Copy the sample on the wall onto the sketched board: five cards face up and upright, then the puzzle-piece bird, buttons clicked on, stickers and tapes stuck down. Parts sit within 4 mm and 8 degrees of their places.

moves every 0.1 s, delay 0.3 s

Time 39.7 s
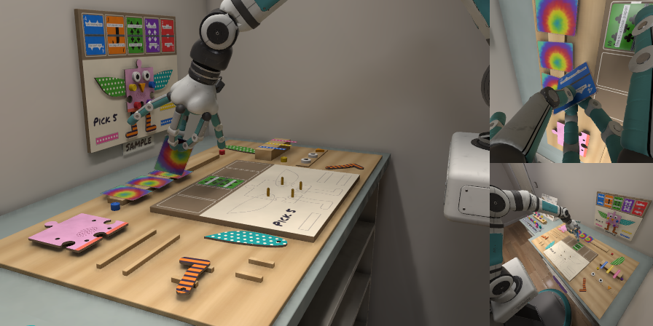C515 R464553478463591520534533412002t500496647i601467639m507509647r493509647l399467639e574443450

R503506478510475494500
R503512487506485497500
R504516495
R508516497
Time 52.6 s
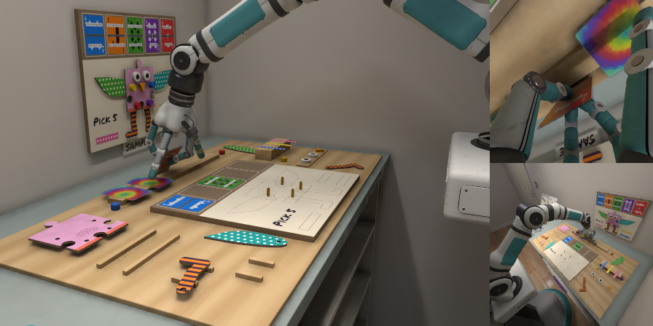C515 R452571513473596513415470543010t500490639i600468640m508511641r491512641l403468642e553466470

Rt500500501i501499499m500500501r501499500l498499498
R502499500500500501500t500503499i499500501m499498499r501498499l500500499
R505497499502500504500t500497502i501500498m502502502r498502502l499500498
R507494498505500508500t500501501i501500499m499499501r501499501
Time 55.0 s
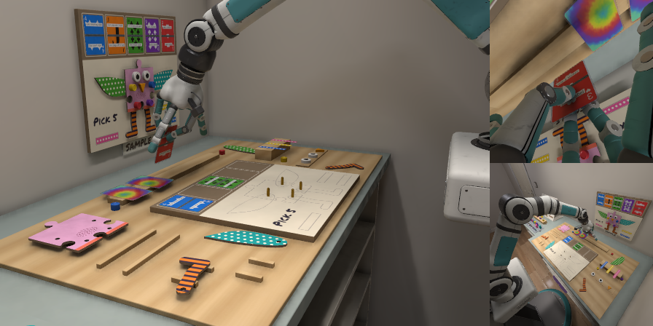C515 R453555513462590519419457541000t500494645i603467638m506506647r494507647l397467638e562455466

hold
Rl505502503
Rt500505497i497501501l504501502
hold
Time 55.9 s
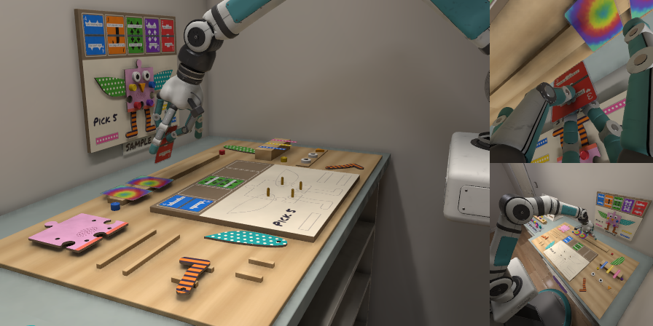C515 R453555513462590519419457541000t500494645i590471644m506506647r494507647l410471645e562455466

R521500507485535507500i503499499m496497497l497499498
R524499508483541509500t500502499i504498498r504497498l495498497
R526500509482543509500i505498497l495498497
R526500509482543509500i505498497l495498497
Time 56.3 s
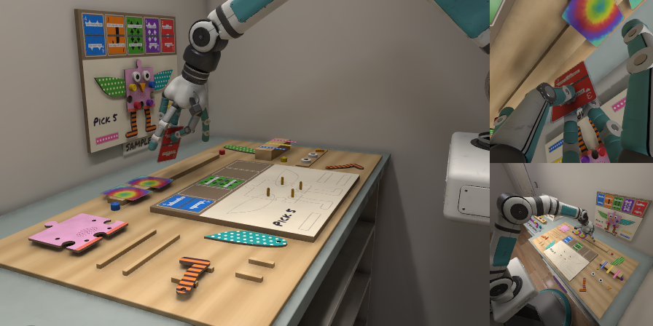C515 R458556515462591519437460566001t500494646i590471644m506506647r494507647l410471645e566452466

R526500509482543509500t500502499i505499497m497497498l495499498
R526500509481543509500i504499498l496499498
R526500508481543509500i503499498r503497498l497499498
R526501508482544509500i502499499
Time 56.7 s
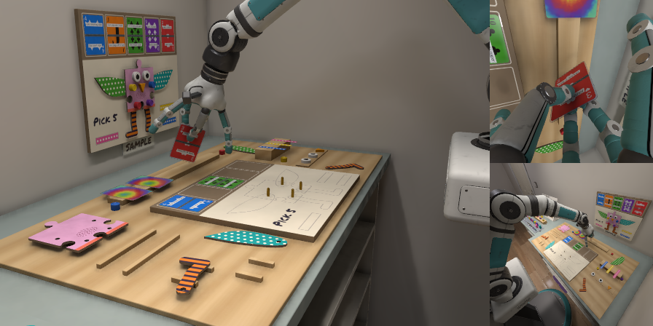C515 R469556518462591519498478598001t500493646i596469642m506507647r494507647l404469641e572448466

R525501509482544509500i502499499l498499499
R525500509482543508500
R526500508482543508500
R526500508482543509500
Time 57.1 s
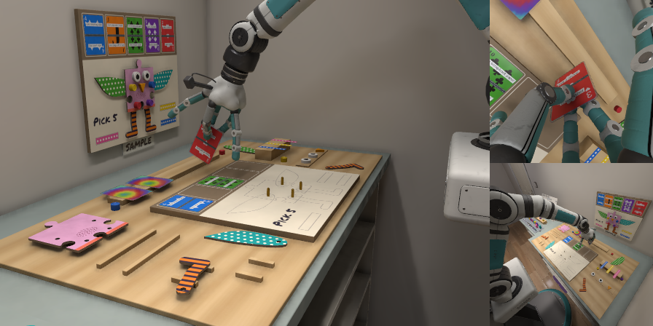C515 R480557522462590519561509579001t500493646i600467639m507507647r494507647l400468639e578444467

R526500509482543509500l499500499
R525500508483542508500
R523502507484539507500i500500499
R517507506487529506500
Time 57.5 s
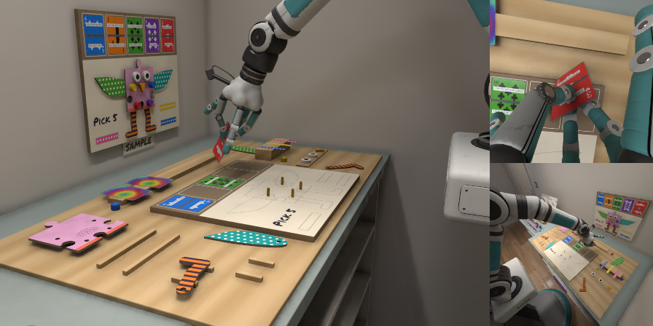C515 R491557526462591519592535519001t500493646i601467639m507507647r494507647l399467639e584441467

R510515504493516504500
R506518500498506501500
R507516497499502500500i501500500
R510512496
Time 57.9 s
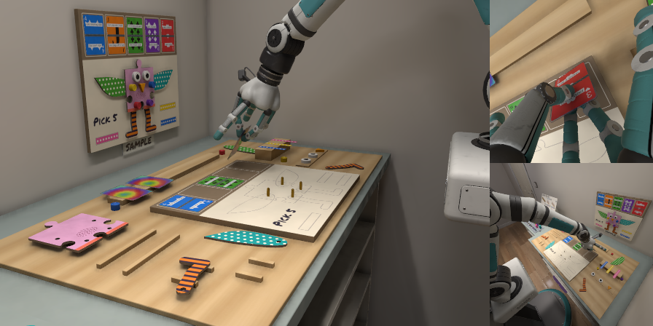C515 R499560529462591518583542465001t500493646i600467638m507507647r494507647l398467638e586441468

R511511496
R508508497t500502499
hold
hold
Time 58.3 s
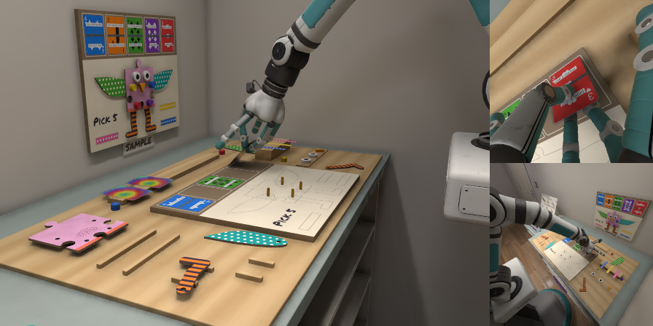C515 R503567528462591518582542461001t500493646i602467638m507507647r494507647l398467638e586441469

Rt500502499
hold
Rt500501500m498498499r502498499
R500500500t500501500m499500500r501500500
R499500501t500499500m500501500r500501500
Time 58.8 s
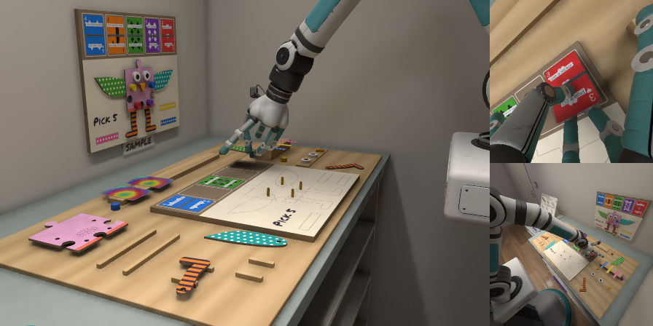C515 R504568527462591518582542461002t500493646i602467638m507507647r494507648l398467638e585441469

R498499501m501500499r499500499
R501499500t500498499m501500499r499500499
R505499498t500498500m501501500r499501500
R508502497t500494500i501500500m503504500r497504500
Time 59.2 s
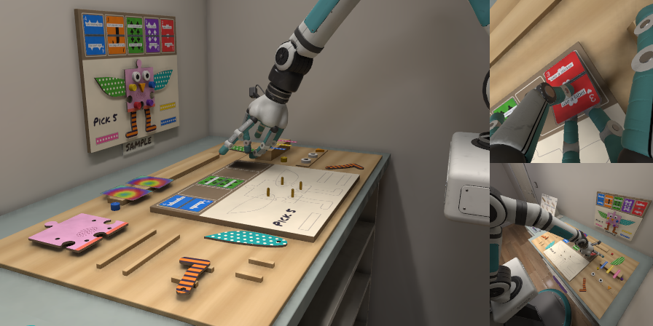C515 R503568527462591518582542461005t500492647i602467638m507509648r493509648l398467638e585442469

R509505497t500491500i506498496m504506499r496506499l494498496
R508508497t500490500i508497494m504508499r495508499l492497494
R507510497i506498495m503506500r497506500l492497494
R511508496i504499496l495498496
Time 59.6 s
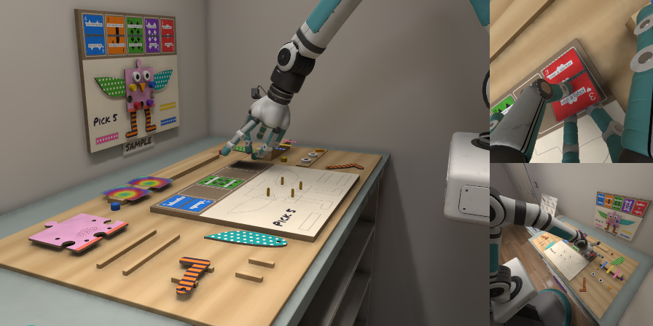C515 R506570526462591518582542461013t500486646i604466637m510511647r490511647l396466637e586441469

R517503493i504499496l497499497
R517494492
R512484495i502499498
R505478498l499500499
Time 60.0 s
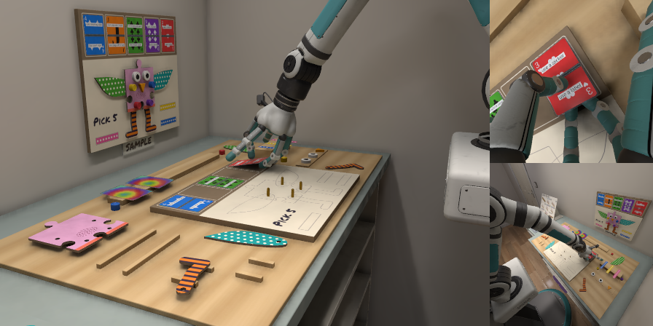C515 R510573524462591518582542461026t500479646i608465633m513517647r488517647l389464631e587441469

R499478501
R498484502
R499492501i504499496
hold
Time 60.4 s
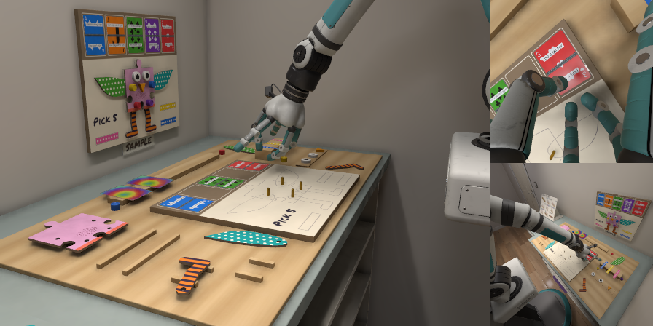C515 R513565523462591518582542461026t500479646i608465634m513517647r488517647l388463629e593437464

Ri506498494
hold
Ri506498494
R500499499501498500500t500498500i504499496m501501500r499501500
R494500496504490497500t500495500m503504500r497504500
R486501493506479494500t500492500i504499496m505507500r495507500
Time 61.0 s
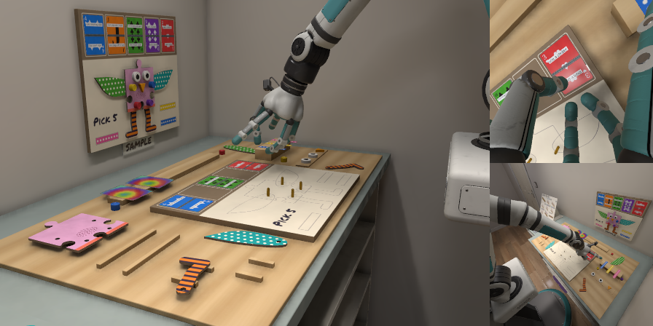C515 R512563523462591518582542461026t500479646i610464632m513517647r488517647l388463629e593437464

R476501489509468491500t500490500m506509500r494509500
R471502486512459488500t500489500m506510500r493510500
R468502484513455487500t500489500m507510500r493510500
R467502484512454488500t500489500m507510500r493510500
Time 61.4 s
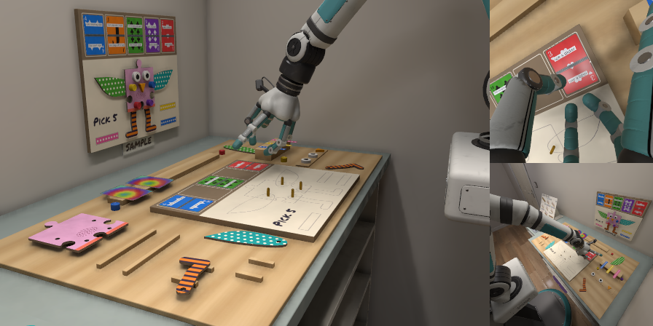C515 R507564521464592516591538484038t500473646i610464632m516521647r484521647l388464629e589439465

R467501484511453489500t500489500m507509500r493510500
R468501485510453489500t500489500m507509500r493509500
R468502485508453489500t500489500m507509500r493509500
R467502484507453490500m505507500
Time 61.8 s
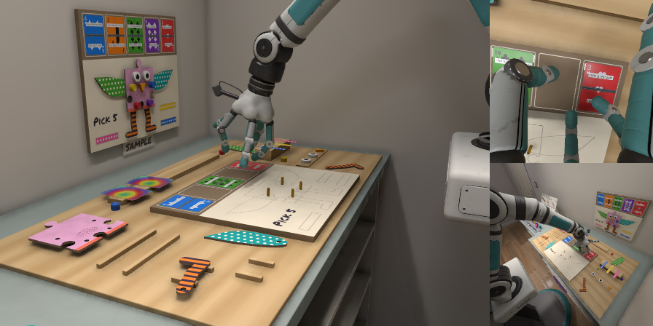C515 R493565514473596512583516553066t500459647i611464631m524533647r476533647l387464629e578444465

R467502484506452491500
R468502485505451491500
R468502485504452492500
R467502484503452492500
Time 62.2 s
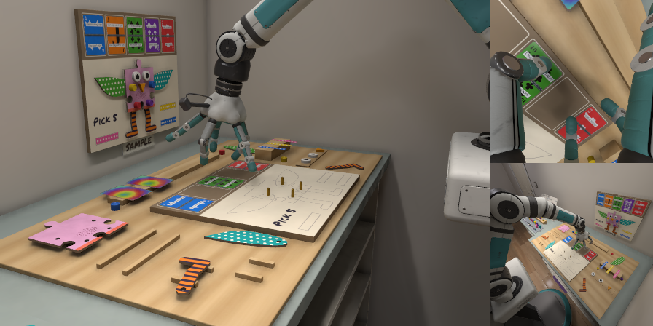C515 R478566507482598508527497596089t500447647i611464631m531542647r469542647l387464629e566452466

R468502485502451493500
R468502485500451494500
R470502486500454494500
R473504488500460495500
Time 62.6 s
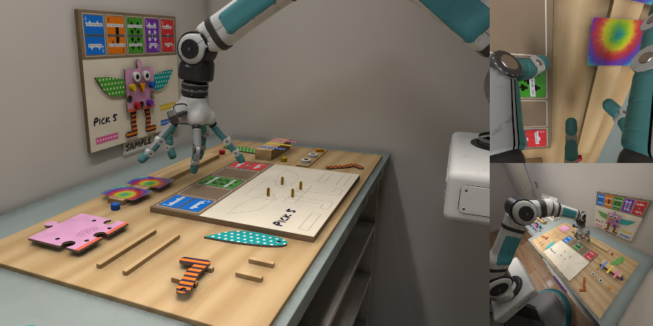C515 R463568499492600504453493588091t500446647i611464631m532543647r468543647l387464629e554463465

R483509492499474497500
R493512496500488499500
R499507500500496500500
hold
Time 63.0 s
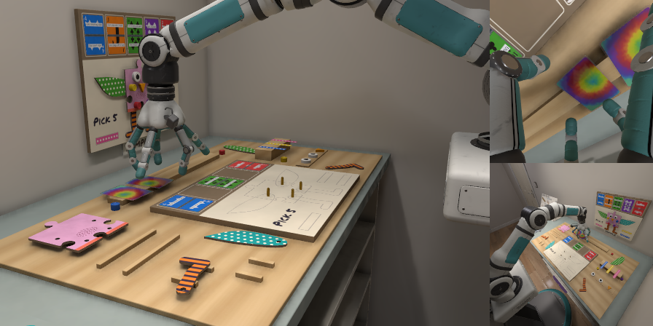C515 R450570493499600500409499542091t500446647i611464631m532544647r468543647l387464629e544478465

R502499501
hold
R501500500t500502500i502499498m499499500r501499500
R499504501t500505500m497496500r503496500
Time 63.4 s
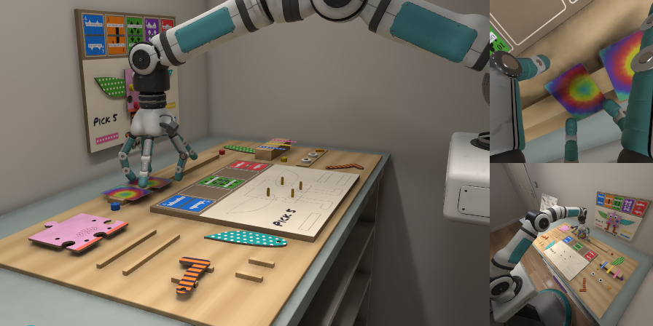C515 R449573493500600500406500535091t500446647i611464631m532544647r468543647l387464629e543479465

R498507502500501501500t500508500m495493500r505493500
R497507502t500510500m493491500r507491500
R497505502500501500500t500511500m493490500r507490500
R497504502t500511500m493490500r507490500
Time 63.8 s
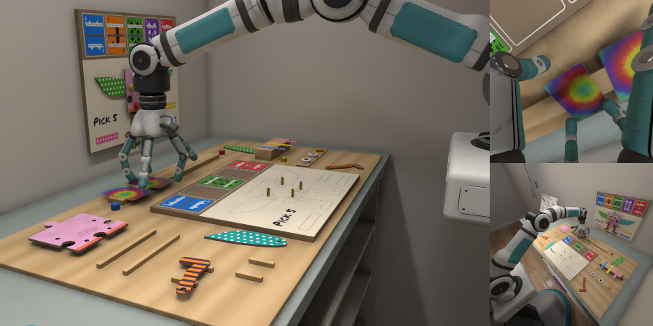C515 R449574493500600500407500536086t500449647i611464631m530542647r470541647l387464629e542481465

R498505502t500511500m493490500r507490500
R498505502t500511500m493490500r508490500
R499505502t500503500m493489500r508489500
R500505501t500500499m492489499r508489499
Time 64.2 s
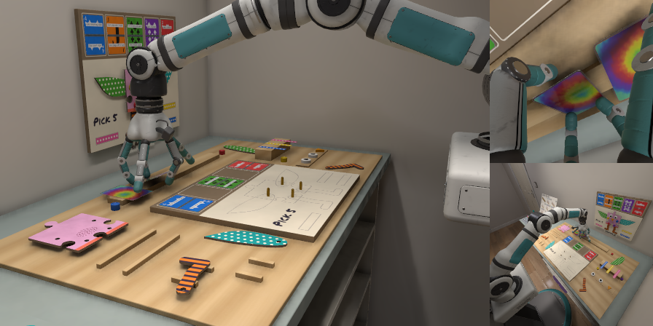C515 R446576494499600500407499537061t500463647i611464631m524533647r477531647l387464629e541484466

R500506501t500503498r507491498
R500506501499500499500t500514496i501500499m497495497r504494496l502500502
R501504501500500500500t500522493i498501502m496493495r506491494l506502505
R501501501501500504500t500526490i495502504m494490493r507489493
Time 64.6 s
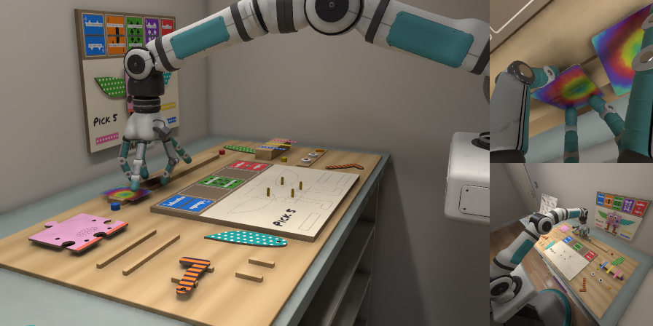C515 R444575495498600501407498537049t500461648i611464631m517524647r483524648l387464629e540486466

R502498500502500507500t500516493i493502506m495491495l506502505
R500494501504500509500i493502505l506502505
R497491502505500511500i494502505m499498500r501497499l506502505
R497488502505500513500i495502504l506502504
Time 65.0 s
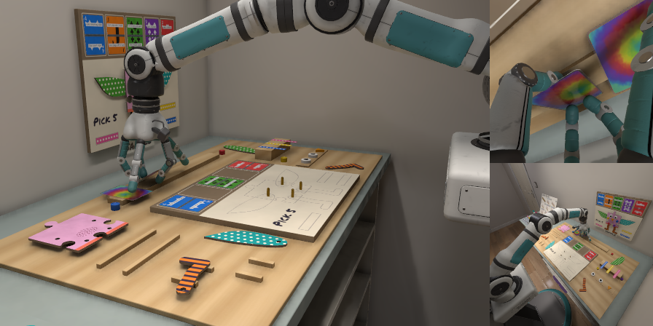C515 R444575495493600503407493537029t500472645i607465634m511517642r489517642l393465634e542481465

R498487502505500513500i495502503l506502504
R498489502503499509500t500517492i498500501l506502504
R502497500501499503500t500508497i499500500m498497499r502498500l506502504
R502499500i497501502r502497500
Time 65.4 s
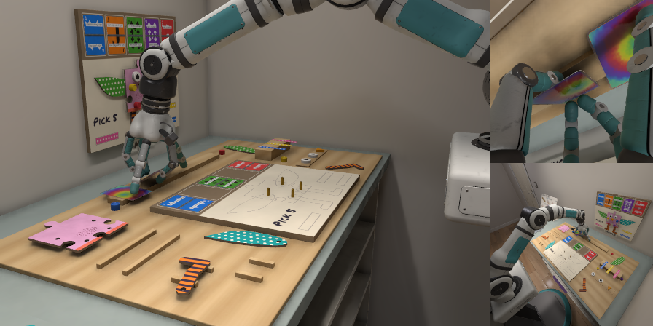C515 R444573495478597509410476536022t500474645i601468640m510513641r491512640l400467639e548470463

Rt500488508i515495488m505507506r495507506l483495487
Rt500491508i515495488m504505506r496506506
Rt500494506m503504505l485495488
Rt500502500i504499496m499499500r501499500l495498495
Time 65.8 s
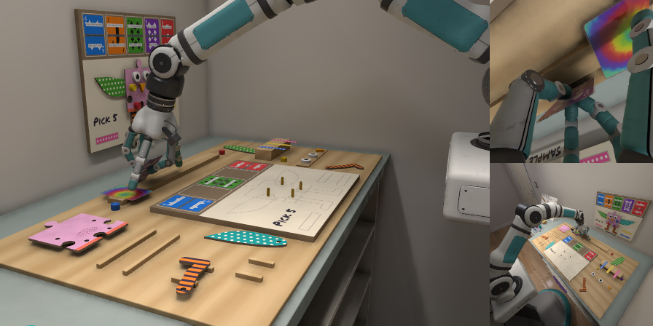C515 R443571496473596511411470535010t500488639i598468641m508511641r493510641l405469643e549468463

R502498500500500501500t500506497i496501503m497496498r504495498l502500502
R505496498502500505500t500503500i501500499m498498500r501498500l499500499
R508494497503500509500t500502501m498498501r501498501
R506492498503500509500t500501502r501498502
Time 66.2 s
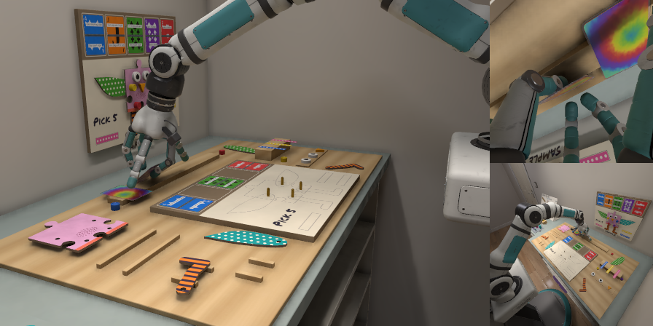C515 R443571495472595511411470535023t500480646i612464630m512516646r489515646l388464630e549468463

R502491500502500506500t500504501m498497501r502497501
R499493501501500503500t500504500m497496500r503496500
R497493502t500505500m497496500r504495500
R498495502t500505500m497495500r504495500
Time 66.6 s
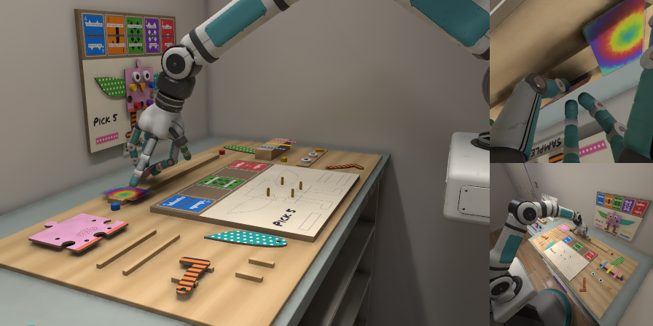C515 R444568495462591515415459534017t500483647i612464629m510513647r491513647l387464629e554461461

R500496501t500505500m497495500r504495500
R500497501t500505500m496495500r505494501
R500496501t500505500m494494501
R501496501t500502498m495496498r504496497
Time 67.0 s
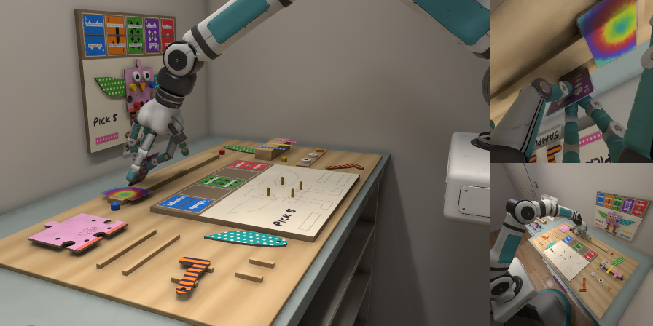C515 R443566495461591515416458533006t500489647i612464629m508509648r494508648l387464629e555461461

R501493500t500505496i497501503m494495494r506493494l503501503
R502487500t500508494i494502505m493493491r508491492l506502505
R503481500
R504478500t500508496i494502505r509491495l506502505
